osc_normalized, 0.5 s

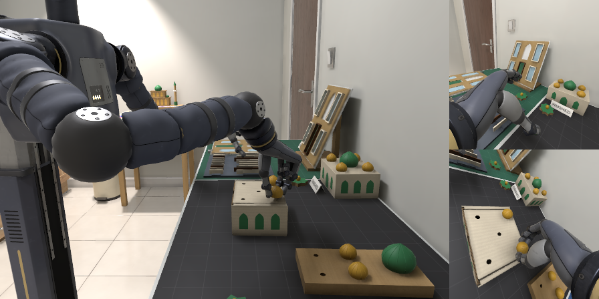R 562 -76 102, 0 0 -100, 71 71 0, 23, tips 15 27 124, 24 63 125, 6 66 125, -10 43 56, -22 42 51. L 498 257 139, 81 -8 -58, -38 -83 -41, 96, tips 15 20 118, 21 -114 119, 4 -115 121, -13 -115 117, -29 -113 96. Base. Camera 532 -797 378, -12 96 -24, 99 11 -2

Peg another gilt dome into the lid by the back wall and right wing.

[-0.004, 0.000, -0.045, 0.000, 0.000, 0.000, 0.84, 0.000, 0.000, 0.000, 0.000, 0.000, 0.000, 0.000, 0.000, 0.000, 0.000, 0.000, 0.000, 0.000, 0.000, 0.000, 0.000, 0.000, 0.000, 0.000, 0.000, 0.000, -1.00, 0.000, 0.000, 0.000, 0.000, 0.000, 0.000, 0.000, 0.000, 0.000, 0.000, 0.000, 0.000, 0.000, 0.000, 0.000, 0.000, 0.000, 0.000]
